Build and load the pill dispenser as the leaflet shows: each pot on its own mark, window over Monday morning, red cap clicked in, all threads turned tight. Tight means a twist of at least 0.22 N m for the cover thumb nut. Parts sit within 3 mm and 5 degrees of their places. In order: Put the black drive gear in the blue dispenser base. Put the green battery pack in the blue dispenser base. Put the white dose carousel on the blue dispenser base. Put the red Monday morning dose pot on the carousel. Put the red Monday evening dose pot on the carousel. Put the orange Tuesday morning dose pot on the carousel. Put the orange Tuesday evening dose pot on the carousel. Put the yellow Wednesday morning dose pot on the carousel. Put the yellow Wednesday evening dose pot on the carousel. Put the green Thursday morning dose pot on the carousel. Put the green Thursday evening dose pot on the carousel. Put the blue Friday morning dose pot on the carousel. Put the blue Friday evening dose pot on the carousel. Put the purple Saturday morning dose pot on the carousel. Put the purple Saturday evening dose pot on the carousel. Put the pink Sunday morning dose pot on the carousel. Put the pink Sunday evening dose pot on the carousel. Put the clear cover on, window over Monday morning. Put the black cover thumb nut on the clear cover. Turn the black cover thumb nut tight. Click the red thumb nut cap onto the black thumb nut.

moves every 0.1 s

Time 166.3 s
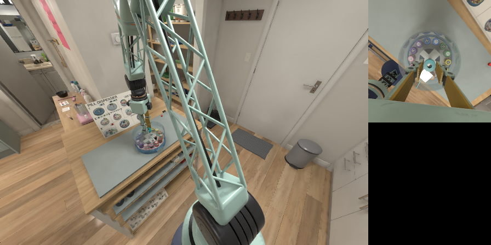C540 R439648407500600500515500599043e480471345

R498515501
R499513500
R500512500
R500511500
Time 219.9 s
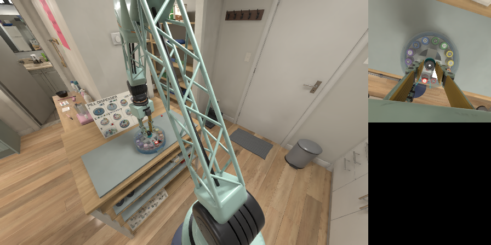C540 R439655406500600500555500584043e478474350

R500500500501460500500
R500500500501460500500
R500500500500459500500
R500500500500459499500
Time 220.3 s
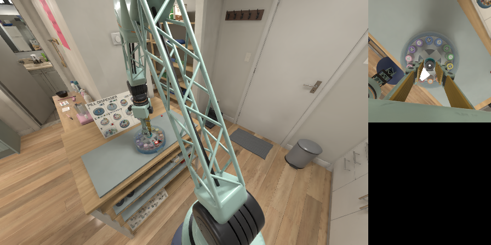C540 R439655407500600500497500600043e478474349

R500500500500459499500
R500500500500460500500
R500500500500460500500
R500500500500459500500
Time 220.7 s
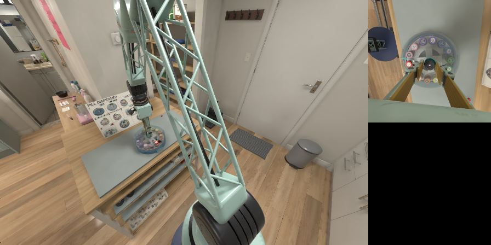C540 R439655406500600500441500580043e477474349

R500500500500459500500
R501500500500459500500
R500500500500460500500
R500500500500460500500
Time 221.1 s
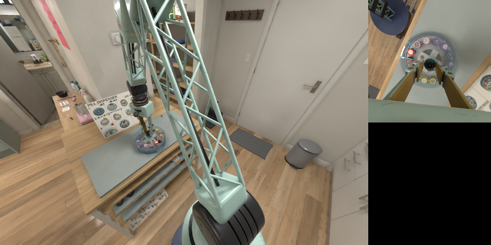C540 R439655407500600500405500532043e477474350

R500500500500470500500
R500500500500486500500
hold
R500500500500501500485
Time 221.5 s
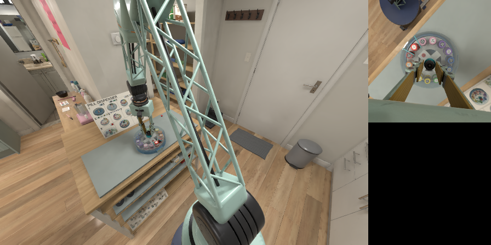C540 R439655407500600500401500512043e477474349

hold
hold
hold
hold
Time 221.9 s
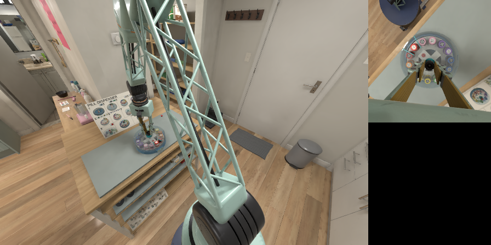C540 R439655407500600500401500513033e477475349

hold
hold
R500500500500510501500
R500500500500527500500
R500500500500539500500
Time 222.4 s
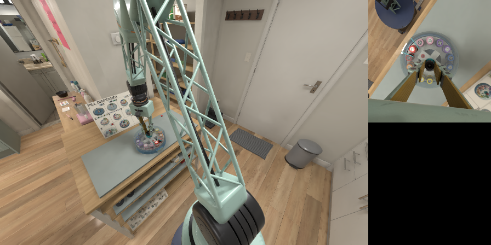C540 R439655407500600500405500531032e477475349

R500500500500542501500
R500500500500541500500
R500500500500541500500
R500500500500542501500
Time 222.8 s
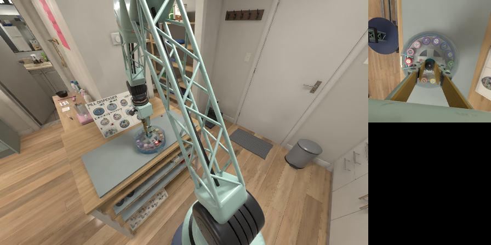C540 R439655407500600500440500580032e477475350

R500500500500542501500
R500500500500541500500
R500500500500541500500
R500500500500542500500
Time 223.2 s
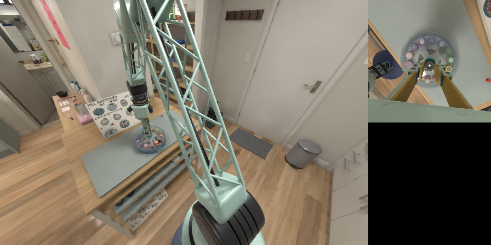C540 R439655407500600500498500600032e477475350

R500500500500542501500
R500500499500541500500
R500500500500541500500
R500500499500542500500
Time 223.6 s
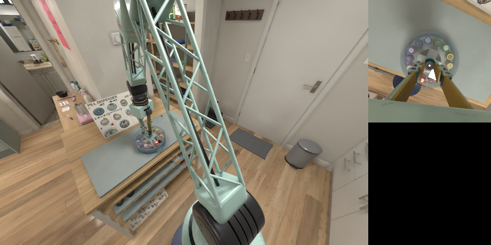C540 R439655407500600500557500582032e477475350

R500500499500542500500
R500500499500542500500
R500500499500542500500
R500500499500541500500
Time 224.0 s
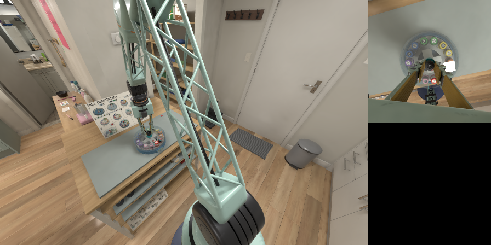C540 R439655407500600501594500533032e477474349

R500500499500541500500
R500500499500541500500
R500500499500542501500
R500500499500542501500
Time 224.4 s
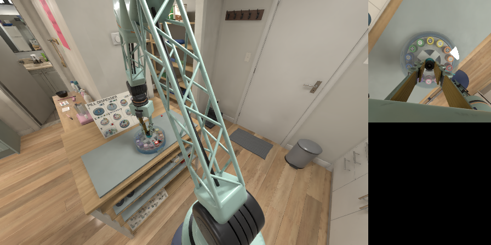C540 R439655407500600501596500472032e477474349

R500500499499541501500
R500500499499541501500
R500500499500542501500
R499500499500541500500
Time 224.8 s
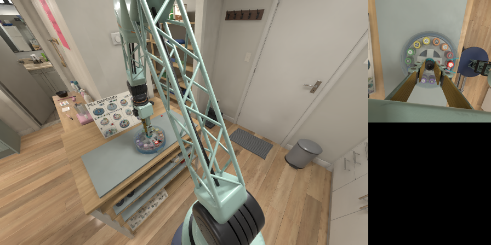C540 R440655407500600501562500421032e477474349

R499500499500539500500
R500500500500536501500
R500500500500529501500
R500500500500523501500
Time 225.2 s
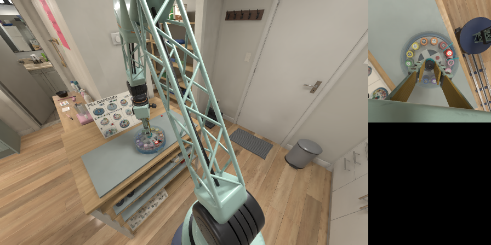C540 R439656407500600500514500401032e477475350

R499500500500521500500
R500500500500522500500
R500500500500522500500
R500500500500522501500
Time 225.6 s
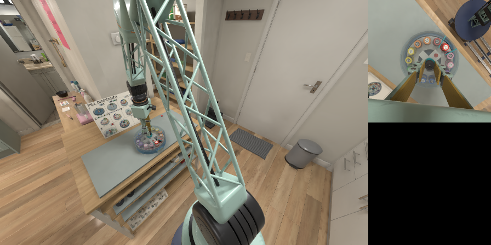C540 R439656407500600500484500401032e477475350

R500500499500522500500
R501500499500520500500
R500500499500512500500
hold
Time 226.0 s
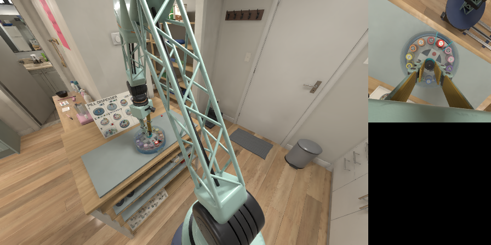C540 R439656407500600501460501408033e477474349

R500500500
hold
hold
R500500500500501500513
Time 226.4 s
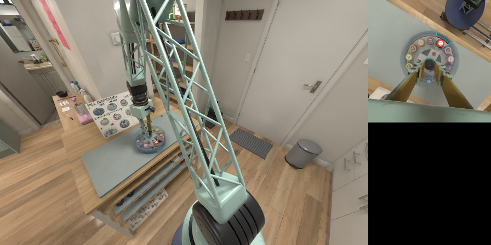C540 R439656407500600501459501409033e477475350

hold
hold
hold
R500498500
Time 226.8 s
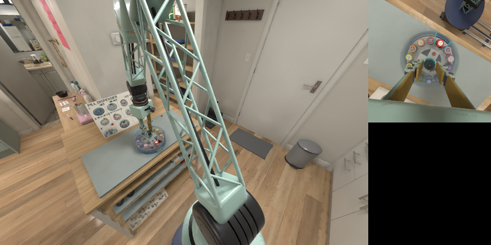C540 R439655407500600501459501409046e477475350

R500492500
R500485501500500500488
R501481507
R502483517
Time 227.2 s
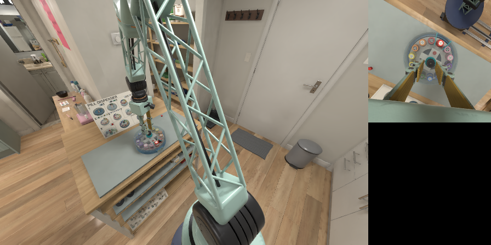C540 R440649409500600501459501409036e479472347

R504491533
R505499545
R505506552
R505508553
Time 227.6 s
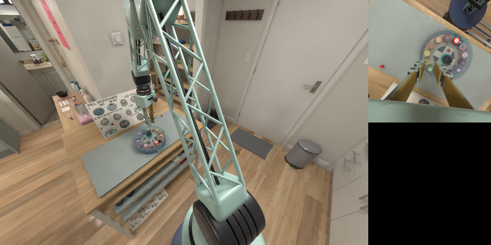C540 R442649427500600499459499409034e481477356

R506510554
R506511554
R506511554
R505512554
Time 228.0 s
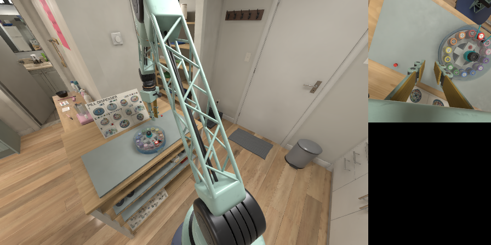C540 R445653450500600498459499409034e482488370

R506513554
R506514553
R506515553
R505517552
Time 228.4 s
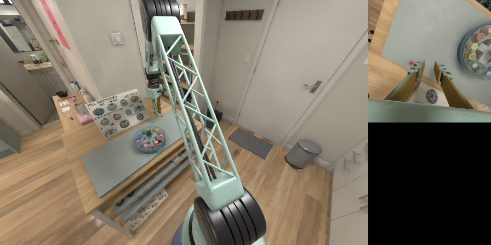C540 R447658472500600498459498409034e483502385

R505519550
R504521546
R503523536
R502522525
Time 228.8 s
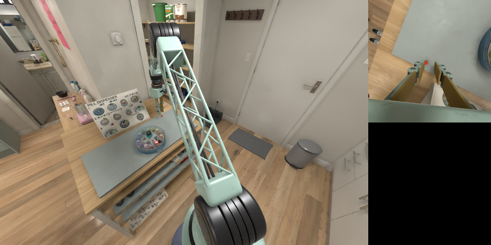C540 R449667489500600498459498409034e484517397

R501516513
R500511504
R499506500
hold
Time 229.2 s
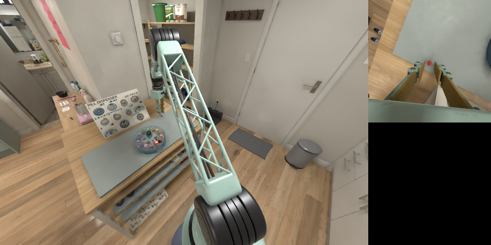C540 R450671492500600500459500409034e483521400

hold
hold
R500501500
hold
R500502500
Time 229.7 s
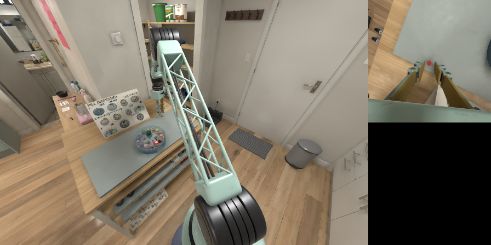C540 R450671492500600501459501409034e483521399

R501507501
R502512501
R502514501
R500511500
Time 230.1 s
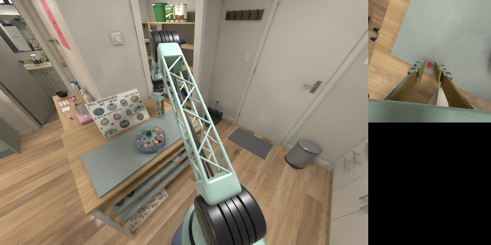C540 R450676492500600500459500409034e483523401

R499507500
R500504500
hold
hold
hold
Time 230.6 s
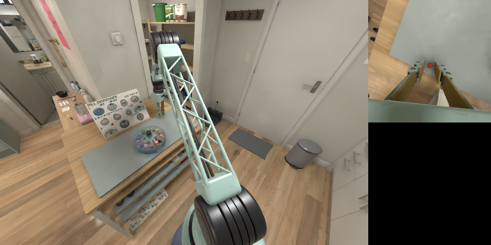C540 R450677492500600500459500409034e483524401

R500500500500500500479
hold
hold
hold
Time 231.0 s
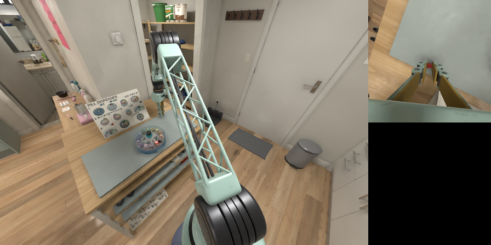C540 R450677492500600500459500409017e483524401

hold
hold
R500501500500500500496
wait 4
R499493499
R499485495
R498476482
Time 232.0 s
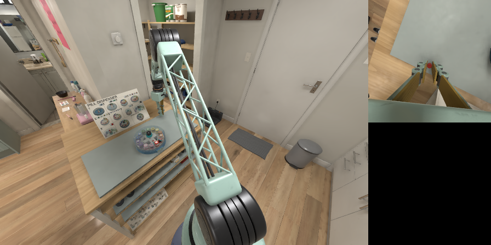C540 R450673490500600501458501409017e483522400

R496472467
R495473455
R495475450
R494479448
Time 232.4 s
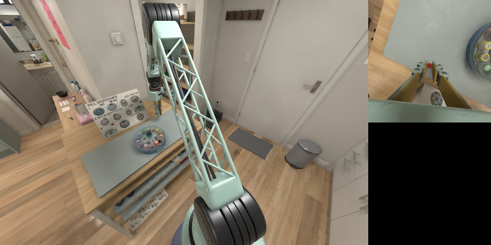C540 R447663471499600503458503409017e483505387

R494481447
R494483447
R494484446
R494484446
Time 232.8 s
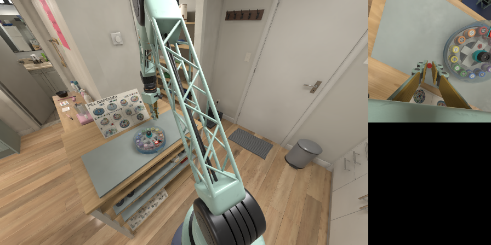C540 R445655449500600503458503409017e482490372

R494484446
R494485446
R494486446
R494487447
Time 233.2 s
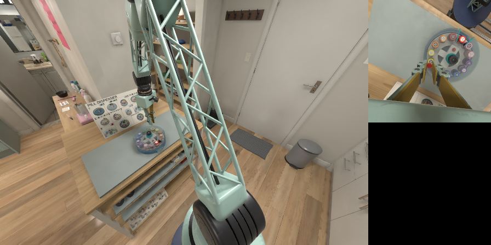C540 R442649426500600503459503409017e481478357

R494489448
R495492454
R496497464497500500500
R498502478
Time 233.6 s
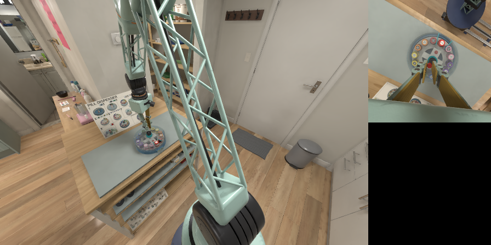C540 R440646408500600502459502409017e481470345

R499506490
R499506497
hold
hold
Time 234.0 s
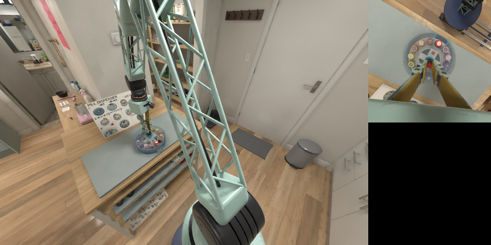C540 R439648406500600500459500409017e480471346

hold
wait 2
R501501500
R502503500
R503505499
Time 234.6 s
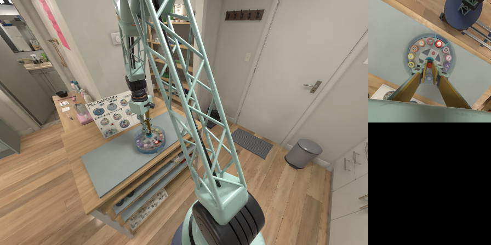C540 R440649406500600500459500409017e480471346

R502505499
R501505500500499500500
R500505500
R500504500
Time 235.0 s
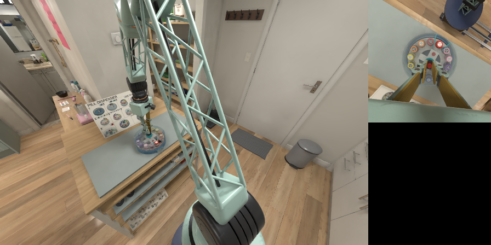C540 R440651406500600500459500409017e480472347

R500503500
R500503500
R500504500
R500505500
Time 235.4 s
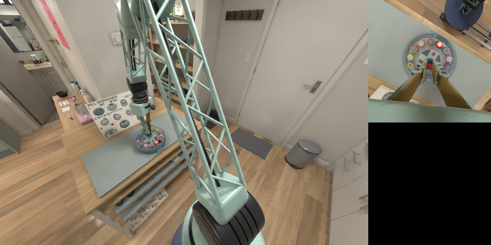C540 R440651406500600500459500409017e479472347

R500506500
hold
R500506500
R500500500
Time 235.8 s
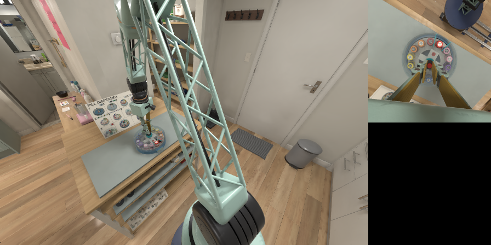C540 R440651406500600500459500409017e479472348

hold
hold
hold
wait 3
R500500500500500500527
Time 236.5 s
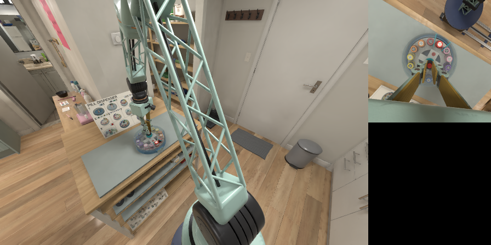C540 R440651406500600500459500409017e479472347

hold
hold
hold
hold
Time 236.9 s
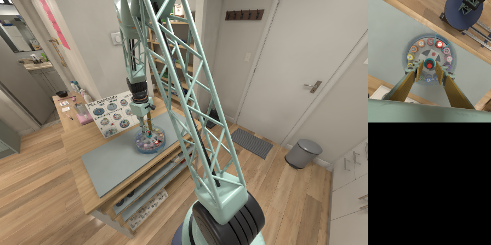C540 R440651406500600500459500409044e479472347

hold
hold
R500495500
R500488500
R500476500
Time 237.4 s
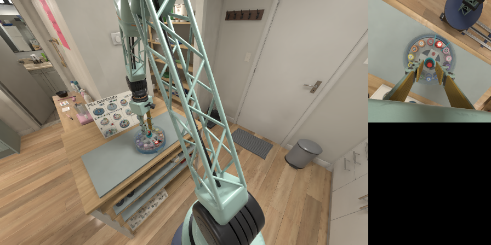C540 R440648406500600500459500409044e480471346

R500466500
R500459500
R500459500
R500465500
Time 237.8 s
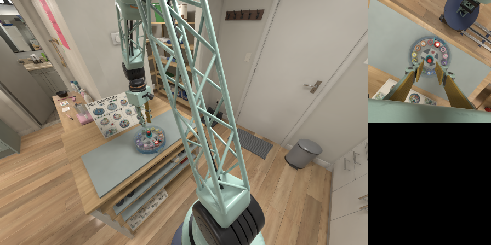C540 R440631406499600501459500409044e486464337

R500472500
R499482500
R500490500
R500496500
